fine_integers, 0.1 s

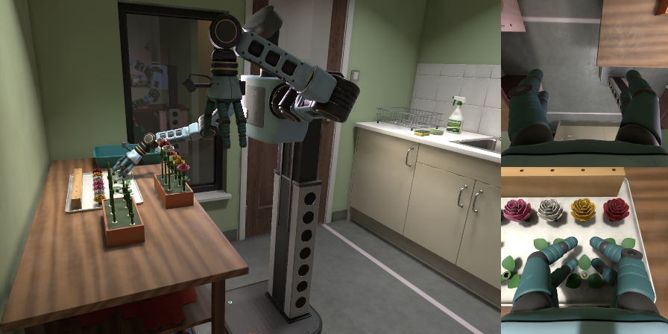R 565 -575 43, 76 -1 -65, -2 -100 0, 16, tips 19 -17 131, 19 15 130, -19 18 131, -19 -18 131. L 406 449 418, 0 0 -100, 0 -100 0, 112, tips 19 66 131, 19 -66 131, -19 -66 131, -19 66 131. Base. Camera 687 1165 578, -42 -86 -29, -90 43 3
56514,-57454,4344,28434,-202,13164,1586,1857,-1705,13064,1857,1501,13002,-1857,1821,13072,-1857,-1805,13071,40628,44948,41771,-31407,-1,34,11170,1856,6610,13104,1857,-6607,13104,-1857,-6608,13104,-1857,6613,13102,0,0,0

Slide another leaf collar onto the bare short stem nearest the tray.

56475,-57037,6387,28436,-195,13155,1572,1857,-1733,13069,1857,1473,12991,-1857,1617,13060,-1857,-1600,13059,40608,44948,41778,-31405,0,33,11170,1856,6610,13104,1857,-6607,13104,-1857,-6608,13104,-1857,6613,13102,-1,0,0
